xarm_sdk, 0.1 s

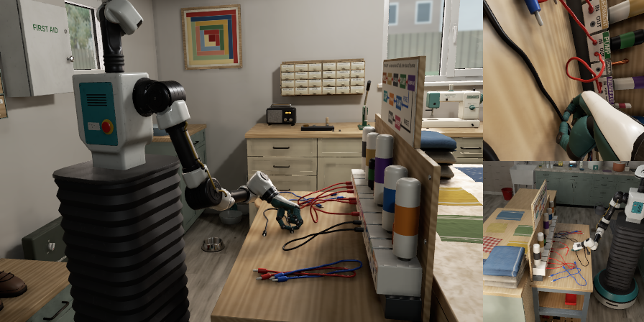R 304 -494 -1, -49 -29 -82, 48 -88 2, 0, tips 18 39 104, 19 54 106, 7 44 64, -10 41 57, -22 41 51. Base. Camera -1033 -968 593, 87 44 -22, 44 -90 -4
arm.set_servo_cartesian([304.1, -493.7, -0.8, 178.4, 35.1, 27.9])
arm.set_gripper_position(0)
arm.move_thumb(17.7, 38.7, 104.4)
arm.move_index(19.0, 54.4, 105.9)
arm.move_middle(6.6, 44.0, 63.8)
arm.move_ring(-9.8, 41.1, 56.9)
arm.move_little(-21.6, 41.1, 51.4)
base.move(0.0, 0.0, 0.0)

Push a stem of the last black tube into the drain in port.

arm.set_servo_cartesian([303.5, -493.6, -1.9, 178.5, 35.1, 27.9])
arm.move_thumb(21.7, 60.7, 89.4)
arm.move_index(24.0, 33.4, 90.9)
arm.move_middle(6.6, 44.7, 62.5)
arm.move_ring(-9.8, 42.1, 55.9)
arm.move_little(-21.3, 41.2, 51.1)
base.move(-0.1, -0.1, 0.0)
